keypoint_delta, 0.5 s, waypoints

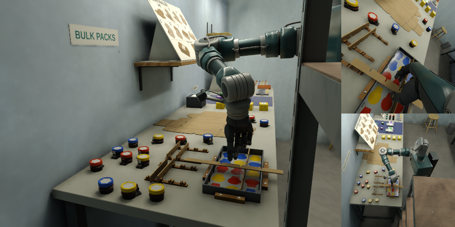R 178 309 717, -11 96 -26, 36 28 89, 35, tips 15 22 124, 24 71 126, 6 72 125, -10 40 66, -22 39 59. Base. Camera 367, -1 23 97, 100 3 0

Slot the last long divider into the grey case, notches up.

R507506520490481473485493458t500503499i500498500m500499500r500500500l500500500 B500500500
